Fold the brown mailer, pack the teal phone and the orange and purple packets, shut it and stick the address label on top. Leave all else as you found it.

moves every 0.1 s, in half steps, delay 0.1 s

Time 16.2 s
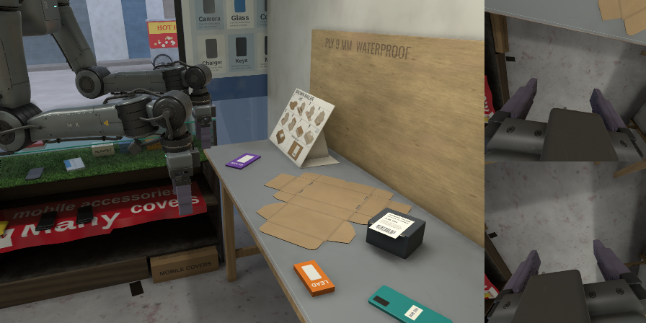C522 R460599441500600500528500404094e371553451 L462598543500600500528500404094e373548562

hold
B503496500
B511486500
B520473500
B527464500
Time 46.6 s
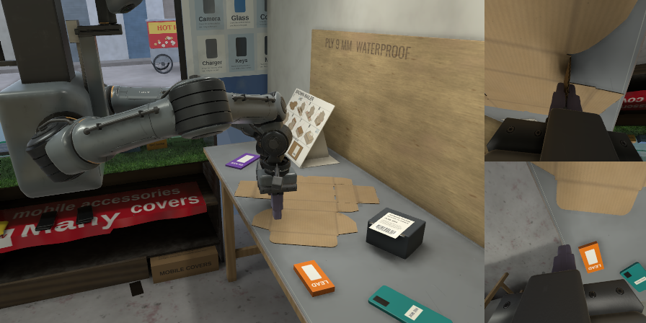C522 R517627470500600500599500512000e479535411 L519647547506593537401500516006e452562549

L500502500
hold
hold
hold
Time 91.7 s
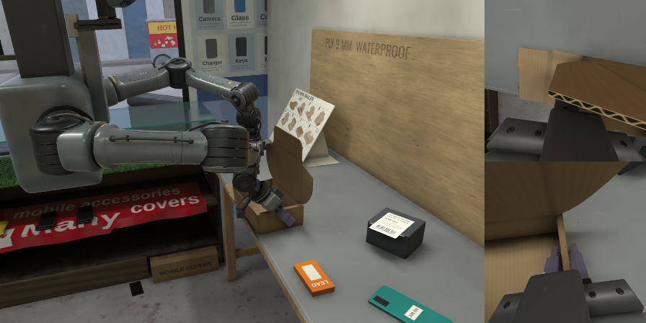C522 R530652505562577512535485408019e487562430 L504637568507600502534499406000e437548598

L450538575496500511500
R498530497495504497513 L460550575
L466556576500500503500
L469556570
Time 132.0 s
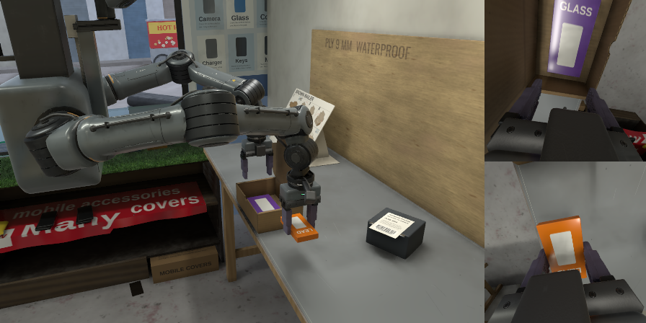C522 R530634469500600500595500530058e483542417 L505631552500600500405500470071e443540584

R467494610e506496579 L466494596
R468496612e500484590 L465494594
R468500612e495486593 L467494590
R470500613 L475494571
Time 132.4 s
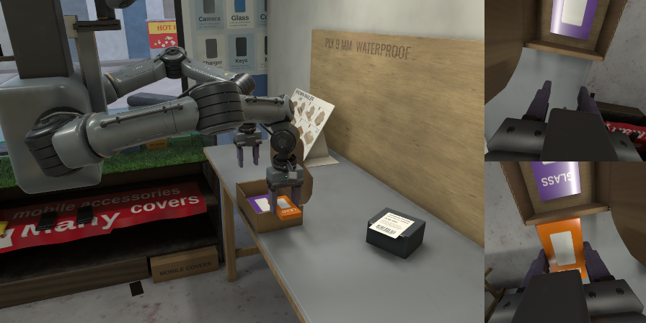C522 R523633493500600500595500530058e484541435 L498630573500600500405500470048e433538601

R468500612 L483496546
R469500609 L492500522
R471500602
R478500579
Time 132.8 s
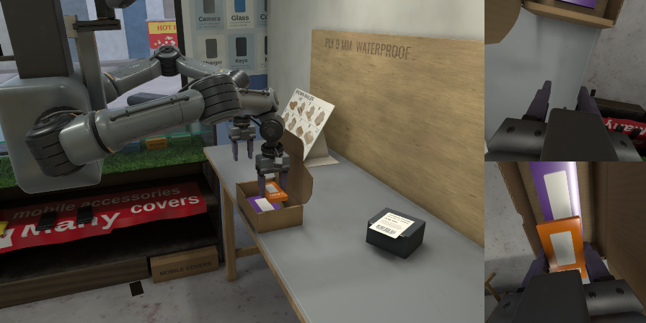C522 R516633518500600500595500530058e481542456 L494629584500600500405500470048e427538607

R487498551
R496500524
hold
R500500500
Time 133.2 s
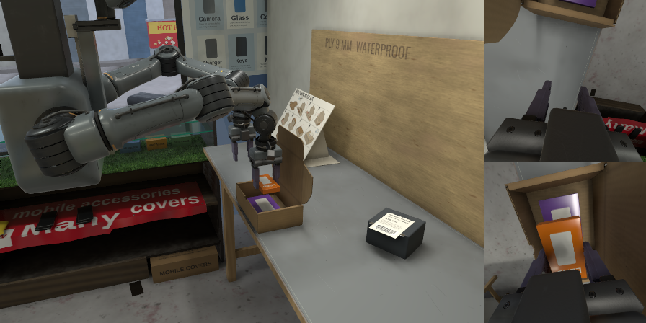C522 R513633531500600500595500530058e477545469 L494629584500600500405500470048e427538607

hold
R500502500
R502512499
R503528498
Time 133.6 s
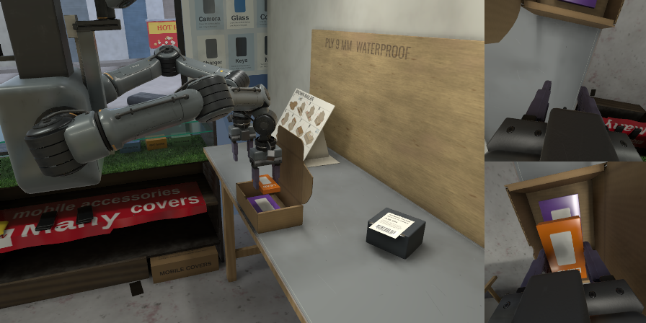C522 R513633531500600500595500530058e477545468 L494629584500600500405500470048e427538607

R503550498
R502568499e502534506
R498564501
R498548501
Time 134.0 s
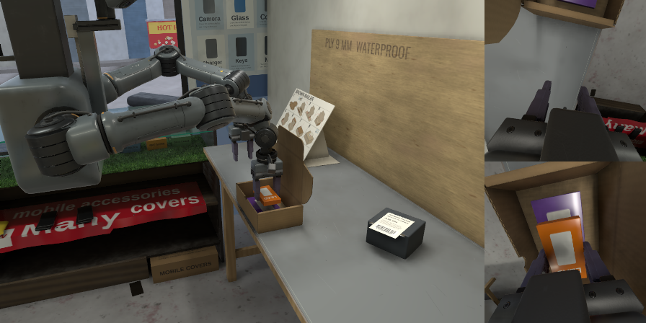C522 R514645530500600500595500530058e478550470 L494629584500600500405500470048e427538607

R502532499
R502522499499500498515
R500512500
hold
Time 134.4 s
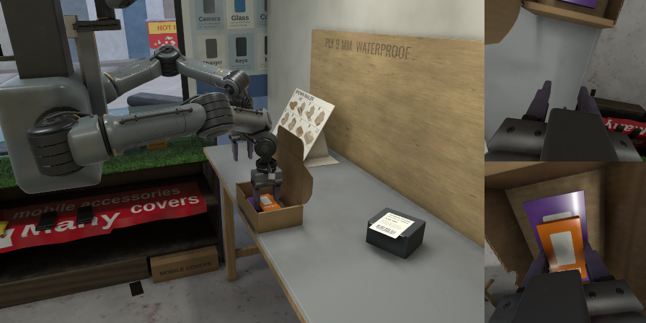C522 R514652530500600500595500530058e478555471 L494629584500600500405500470048e427538607

hold
hold
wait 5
R500498500
R500484500
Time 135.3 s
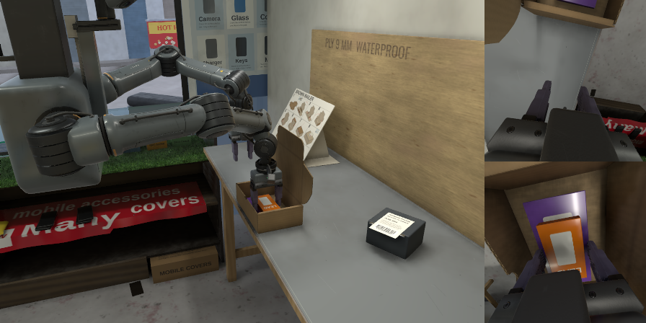C522 R513652530500600500595500530073e478556471 L494629584500600500405500470048e427538607

R497464500
R493436498
R492414496
R493404498501500502500e498438478
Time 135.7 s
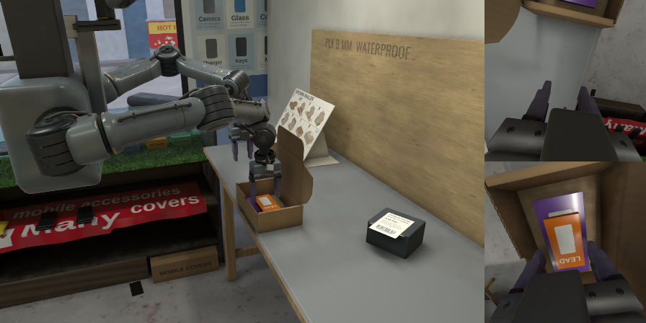C522 R512642530501600500595500530073e478551469 L494629584500600500405500470048e427538607

R496402498504500502470e492426481 L502498499500500500508
R497400500505500503500e488428479 L502492493493500498500
R499400498507500502500e485430481 L503484488483500495500
R497402500507500502500e481432482 L507472479470500491500
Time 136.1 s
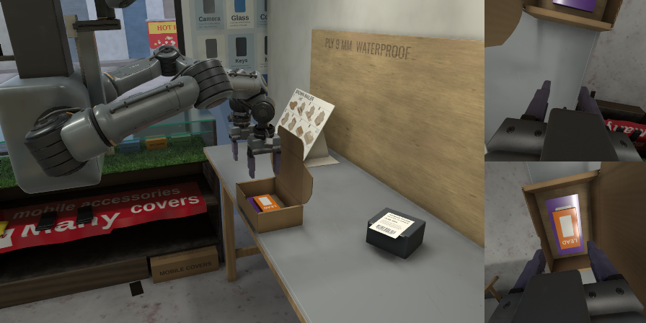C522 R512620530499600503595500530073e477536464 L494628583501600496405500470056e427538608

R497402500507500502500e480442485 L512460470459500487500e459504542
R499402498508500504500e479442489 L523452471453500486500
R500400500507500502500e471440492 L537444476453500486500
R508402504507500499500e470450501 L555442482456500489500
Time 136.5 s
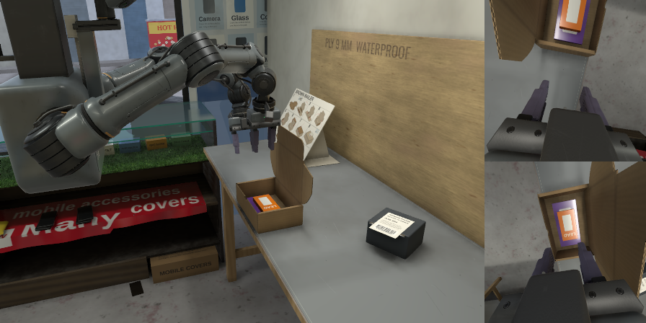C522 R511597530498600509595499530043e473521460 L498619577510594466405499470056e419539615

R519412511506500495500e470462514 L568440489459500489500
R546440522504502482500 L575442494464498490500
R571472538502502470500 L574446497468498492500
R586494544503502465500 L564468488475500494500
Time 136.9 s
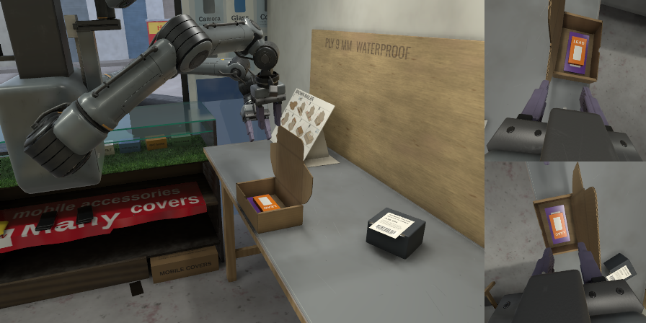C522 R518581533507599513595489529043e466513463 L513606575517579441405498470056e422542614

R589502545501502463500 L550494476482500496480
R586504544501502463500 L534520466490500497500
R579506542500502464500 L519534462
R562504533500502472500 L510534467
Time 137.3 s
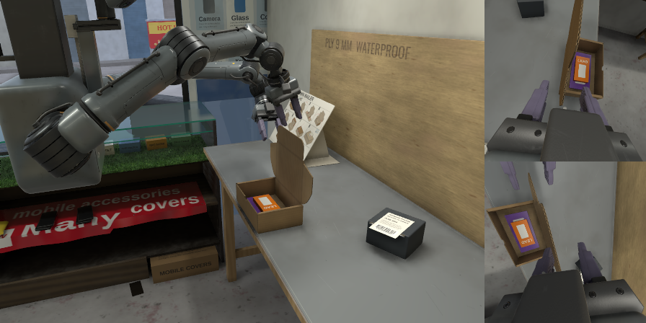C522 R537581543533593513589465528043e463519475 L523606569518571432404496471055e431546606

R540504522501502482500 L506526475
R520502509 L504514486
hold
R501500502 L500500500
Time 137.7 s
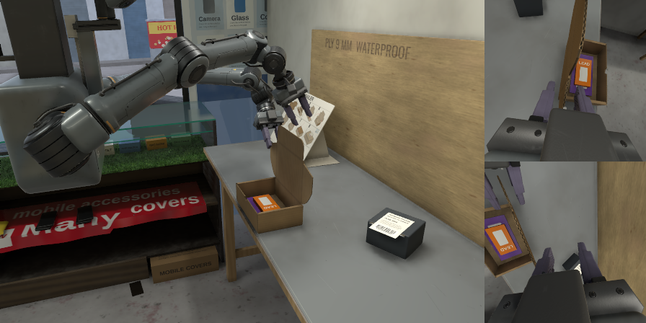C522 R545581546543589513585455527043e462525482 L524610565518571432405496470036e432550605

hold
hold
L502508493
R500502500 L504516486
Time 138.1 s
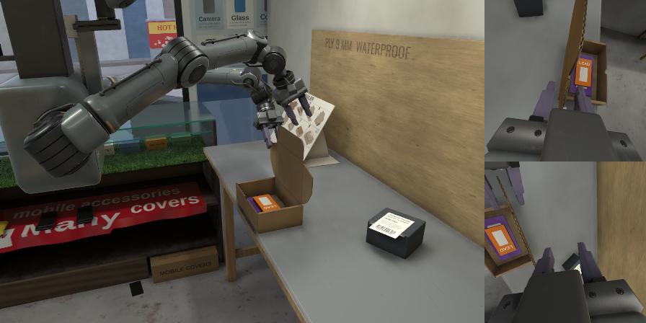C522 R545581547543589513585455527043e462525483 L524610565519571432405497470036e432550605

R496514498 L505524478499498498500
R490526497502500499500 L509526475
R486530496e522500470 L505526478
R489528496 L505518481500500500464
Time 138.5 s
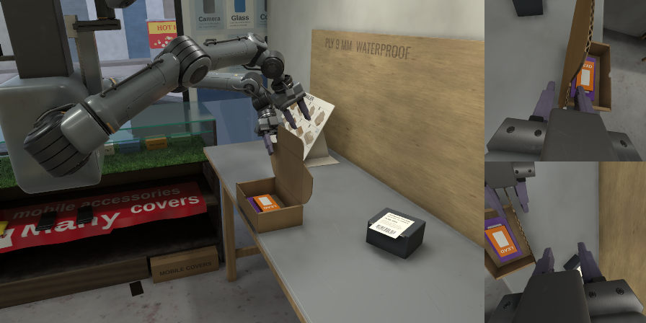C522 R543585546544589514585454527043e463524480 L525616560520571432405497470036e433553604

R493518498 L504510492
hold
hold
hold
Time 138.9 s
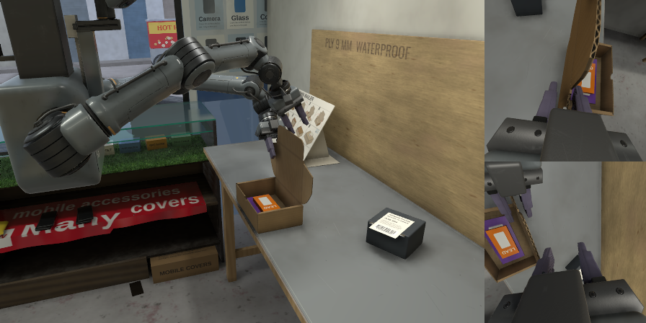C522 R542588546544589514585454527043e466525477 L526618558520571432405497469022e434555603

hold
hold
hold
R496500498
R475500491500498503500 L499500498
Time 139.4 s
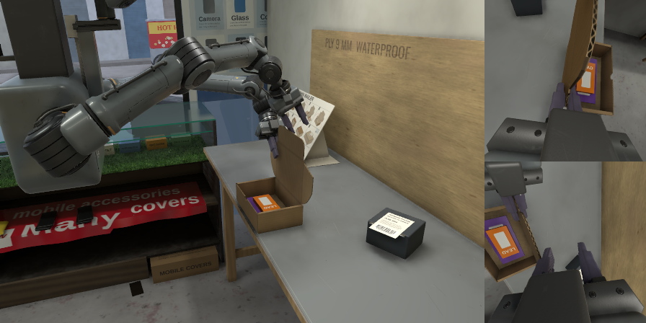C522 R542588546544589514585454527043e466525477 L526618558520571432405497469007e434555603

R453502486499500506500 L497500500502500496500
R442512482497500510500 L493500498502500493500
R440526482495500517500 L492500499503500490500
R444542483493500521500 L492502499503500490500
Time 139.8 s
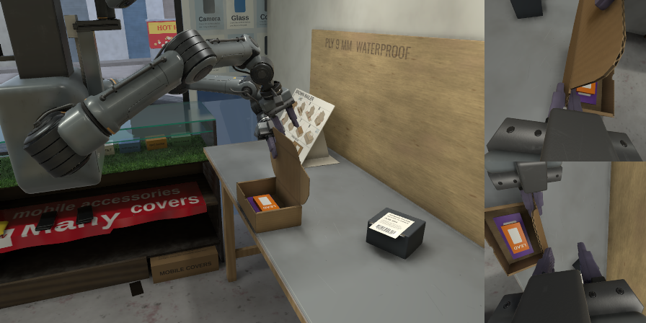C522 R532590543539591513587459527043e468521470 L525618558523571433405502470007e432555606

R452554484492498522500 L490500500503500490500
R466564489491498525500 L489500499503500490500
R484566492492500522500 L489500499503498490500
R499564498492502522500
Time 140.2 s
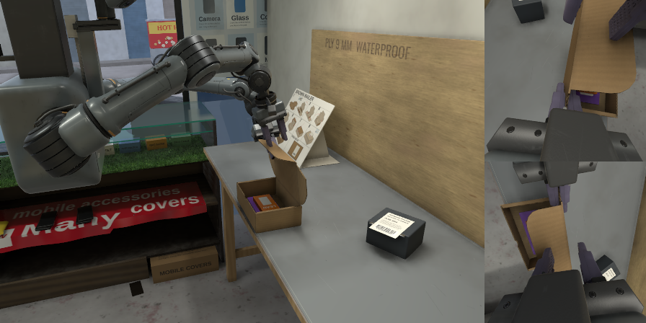C522 R523600540523597508592476530044e470524470 L523618557529570435405511470007e427557611

R508558501492500519500
R510550503496500511500
R508544501
R508536501
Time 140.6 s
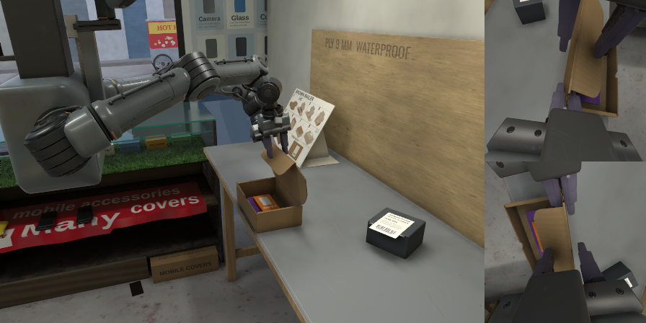C522 R524610540511599504595488530044e468533479 L523618557530570435406513470007e426557613

R508528504502500499460
R505516503502500499460
R504508502500500497460
hold
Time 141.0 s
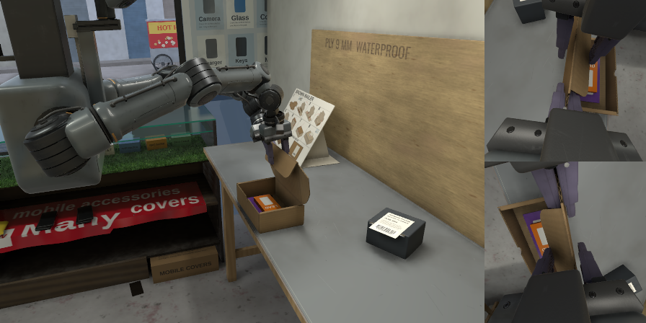C522 R525615541511599504595488530044e469537480 L523618557530570435406512469007e426557613

hold
R504500502500500500464
R501502502
hold
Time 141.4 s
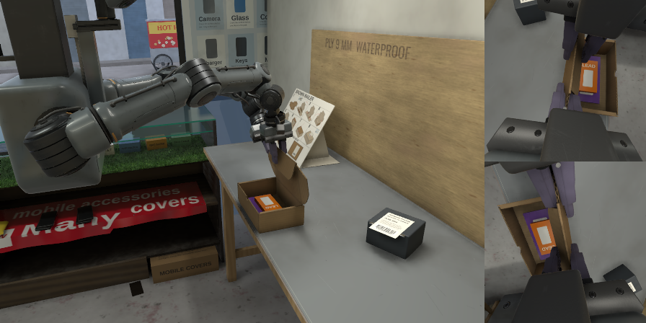C522 R525615540511599504595489529019e469537481 L523618557531570436406514470007e425557614

R500502503500498497526
hold
hold
hold
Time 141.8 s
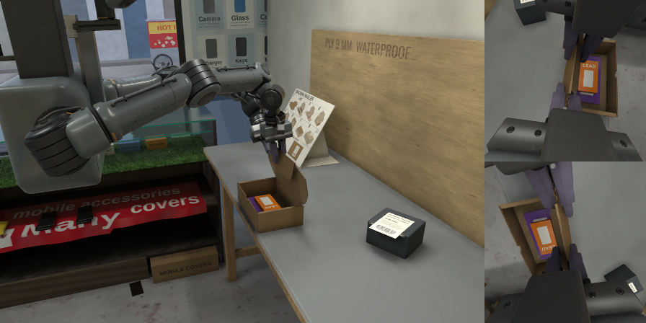C522 R525615540510599504595489529018e468538481 L523618557532570436406515469007e425558614

hold
hold
R503498500
R499490498
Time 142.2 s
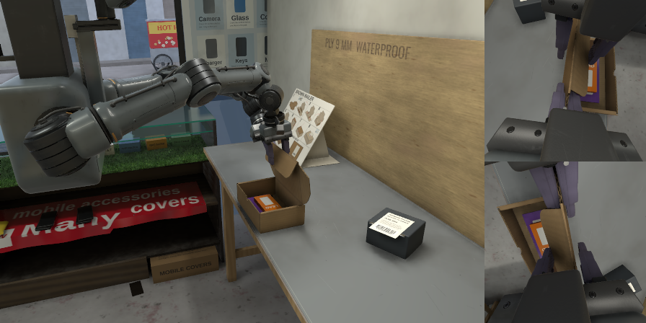C522 R525615541511599504595488530044e469537480 L523618557530570435406512469007e426557613

R493478498 L499500498500502500540
R492464496 L500500497500502500540
R491454495 L502500499500500500540
R489438493501502502500e490456487 L503500500498500501540
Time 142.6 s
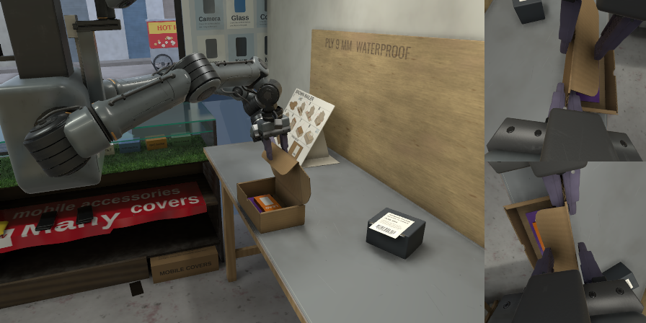C522 R523609540512599504594487530044e469534479 L523618557530570435405512470007e426557613

R493430485502510503504e489454486 L506500501497500505540
R512448457507530512500e504468469 L510500503496500511530
R530476428510552523500e521486453 L509498505497500512500
R541492414512564528500e531502442 L504488512497500510500
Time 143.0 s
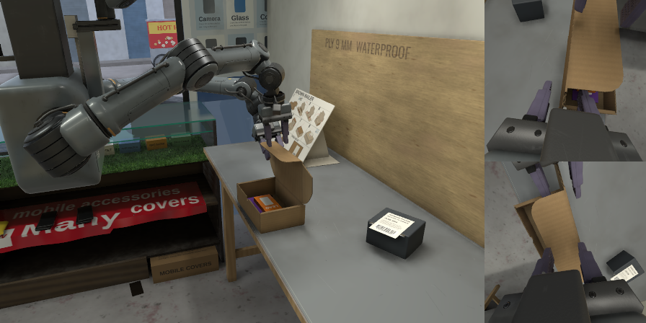C522 R524597533506600506599493514044e468526474 L524618558526570433405506470048e428557610

R543500412514566530500e533508438 L496476524
R540504415514568530500e532512437 L488458546500500503500
R541500417515570529500e531514432 L484440561499498506500
R544500417515570529500e528514429 L484440566498486514500
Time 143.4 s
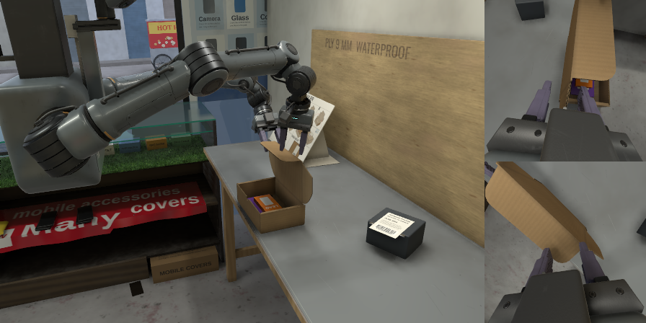C522 R533597514490598518592516464048e475527461 L523610565523570433405502469048e429552609

R543500415514568530500e525518429 L484452566498470527500
R540502415514568530500e521520427 L486478557496448544500
R541506417515566529500e519526427 L491500543495430558500
R539524423513558526500 L493514533494424563500
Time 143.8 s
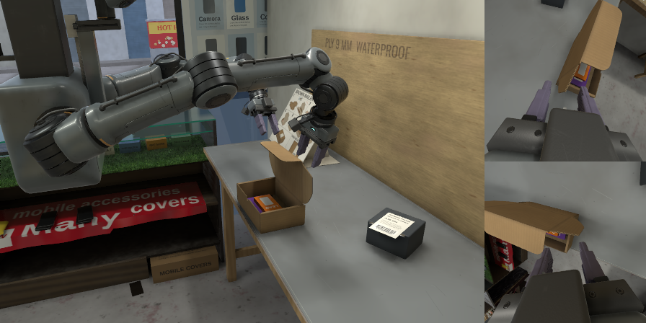C522 R543597496483592536555539426048e480530445 L520602579524575438421478442048e426546611

R537546437509548521500 L494516531494422563500e516496482
R525572467506528511500e514552466 L494520531496422562500e517486479
R515586493502512503500e512550480 L494524531496424562500e524480469
R508572504e508540497 L496540524495432555500e529490462
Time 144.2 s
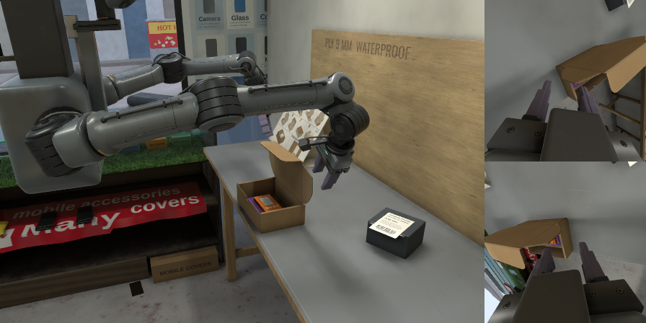C522 R549609485484587547526550417048e484540434 L518606585520583448484451414048e429545608

R507546502e504528502 L498552520496444544500e528510465
R503522500e501514502 L500550510500468526500e521522481
Re500504500 L501540502499490508500e508520494
R501500502 L500522500e501512502
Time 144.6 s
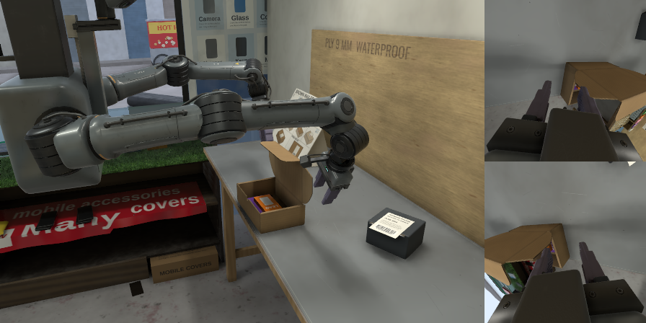C522 R550618485484587547525549417048e485547434 L518616589514587452527451417048e435546601

L500508500
L500502500502500499500
hold
hold
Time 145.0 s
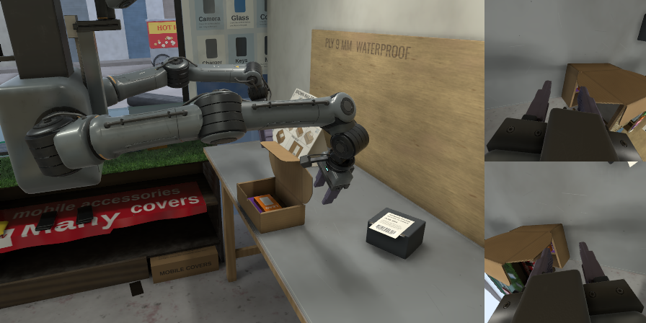C522 R550618485485587547526549417048e485547434 L518618589514587452527451417048e434548602

R494498518503498498500 L497500480500498497500
R490496533503494495500 L496498462501496494500
R491500527 L496496470501498494500
R494500518 L500496484
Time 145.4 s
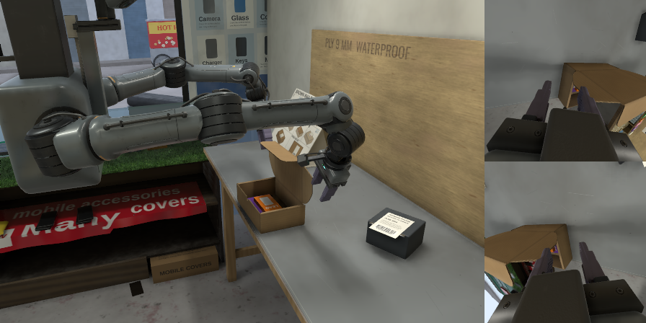C522 R549618490485587548529550418048e485547433 L517618584517587453527450418048e431549606

R495500509 L501498489
R491500505 L497500490
R482500504 L492502486
R478502502 L485502484
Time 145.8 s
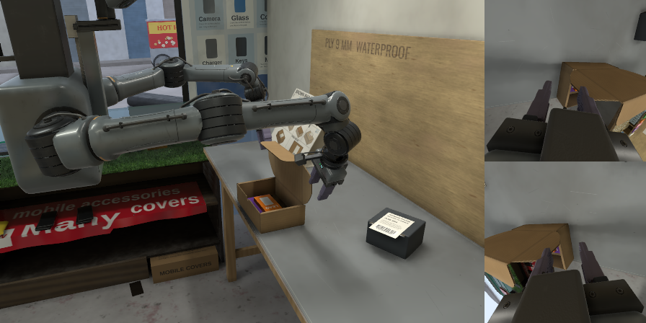C522 R548618491486587547529549418047e485547432 L517618582518587454527450417046e429549608

R474502503 L479502481
R467502503 L476502476
R459502507 L474502470
R456502512 L474502464
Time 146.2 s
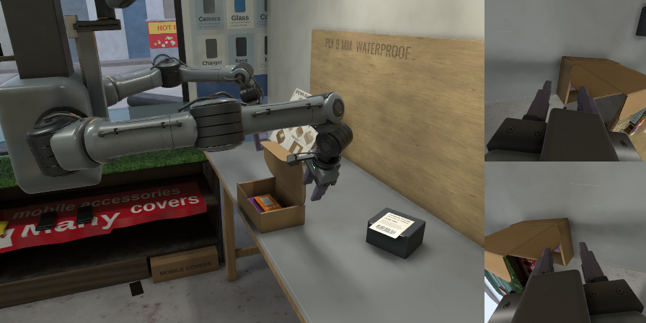C522 R542618490486587547529549418047e485548423 L512618579518587454527450417047e425550613

R460502517e494500467 L479502461
R465502520 L485502461
R470502524 L491502463
R474502525 L496502465
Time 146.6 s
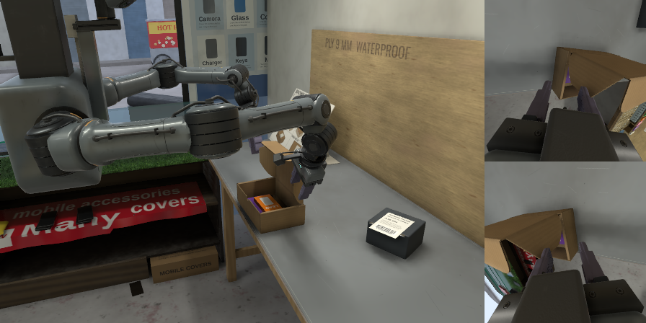C522 R534618494486587548529550418048e484548416 L508618571518587453527450418047e422552616

R478502527 L500502464
R484500528502496499500 L505502468500504497500
R499500521504476486500 L512502483504524486500
R512502516509450473500 L519502498510550474500
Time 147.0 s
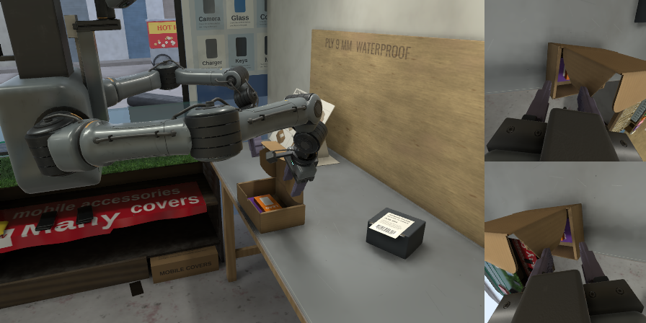C522 R530619499485587548533550420048e484549416 L508618564518586453522450416047e423553615

R524500514513428462500 L527500505516572462500e520470477
R528498516514416453500 L532498502517584454500
R528494519514412450500 L533494500518588452500
R525492521514412450500e498468540 L532492498518588452500
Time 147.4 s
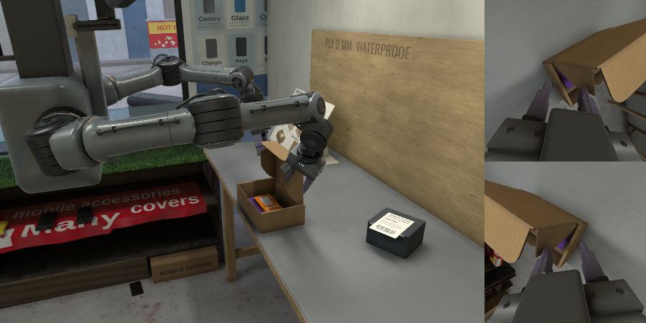C522 R535618502485587548582538458048e484546422 L514618565517586453460462416048e427548611

R519490524516416452500e496468537 L531490491518584452500
R513490526514418453500 L527490486517582454500
R505490526514422456500 L520490484516578456500
R502490522512430460500 L514490486516570462500
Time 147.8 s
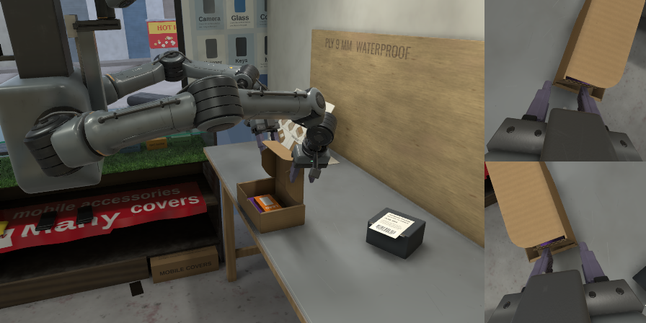C522 R539616508485587548598505521048e484539431 L520616563517587453410495458048e431542604

R501494512509458475500 L508492491510542477500
R501498504503486490500 L502498496503514490500
hold
R498500501 L500500500
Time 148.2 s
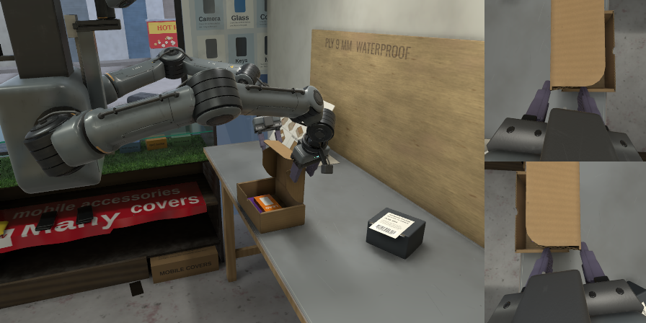C522 R539615510486587547588489547048e483537433 L521615561518587453402511483048e432539602

hold
R499500498 L499500498
R485506494502500499500 L485506491500498497500e485496517
R470512491502500493500 L470512485502498493500e470494534
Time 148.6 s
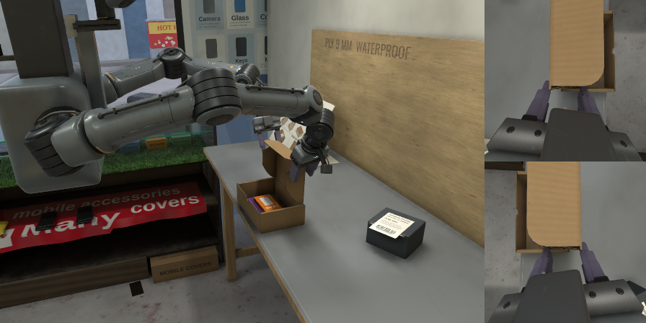C522 R538615510486587547588489546048e483536433 L521615561518587453402511483048e432539602

R463516489504500486500 L462516484504500486500e461500544
R462518487508500481500 L462518487508500481500
R462520487508500478500 L462520487508500478500
R462524487509500475500e486504434 L462524484509500475500
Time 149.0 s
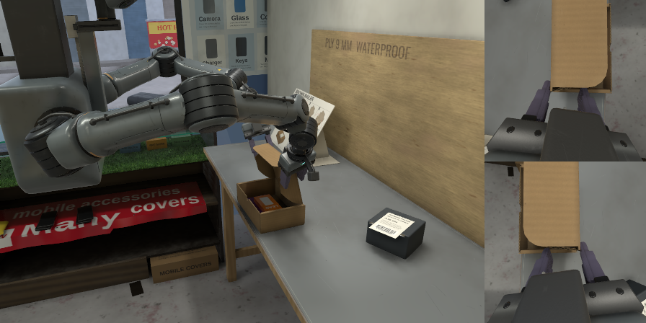C522 R531619507496586551586477546049e482536419 L513619558528586458404524483048e424539611

R463530489509500475500 L463530486507500474500
R466534489509500475500 L466536489507500474500
R471538490510500477500 L470538491507500477500
R475538491510500477500 L474538490508500478500
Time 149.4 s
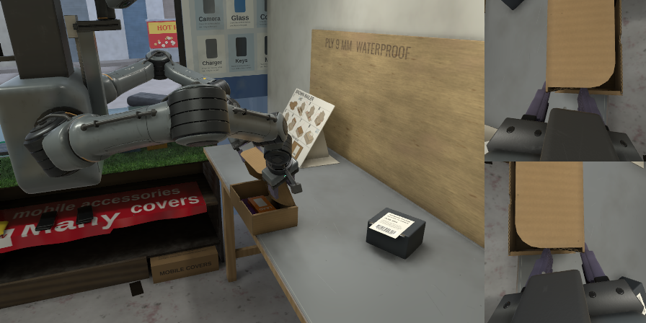C522 R523625505513581557579458543049e479538406 L506625556545581463411543485048e415543620

R479536493507500479500e494542464 L481536492507500479500
R483534495506500482500 L485536494506500482500
R490530497506500485500 L490530497506500485500
R495522497504500489500 L494522499504500489500
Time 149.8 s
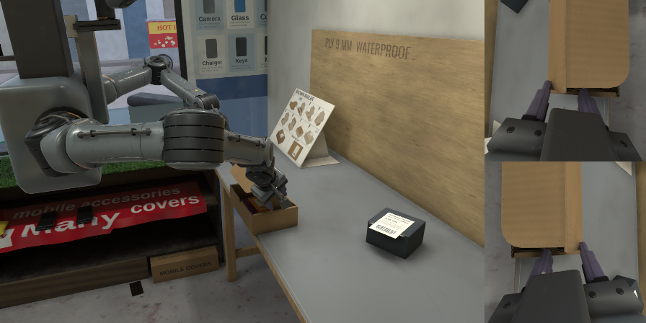C522 R519632503525575561572443540049e477546398 L502632554557575467419557488048e411548623

R501512492 L495514507502500493500
R505504483 L492504516
R510494471e489506480 L491494527498500504500
R517486464497500505500e485508471 L490486539496500508500e474484513
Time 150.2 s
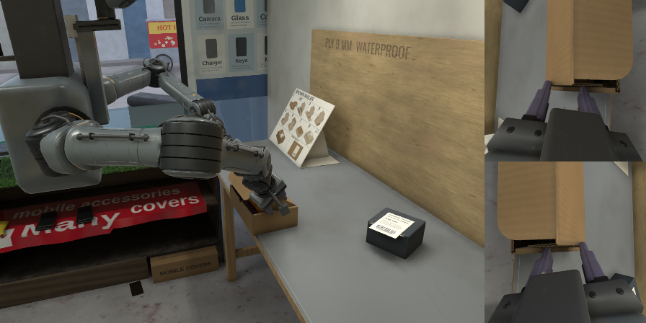C522 R520634501527573562570440540048e476549395 L500634557560573468421560489048e409551625

R528470452496500514500 L492470555496500514500
R533454451493500521522 L494456563495498519492
R519444475483506526500 L500460548496486531500
R497440502470512534500 L504472528501472543500
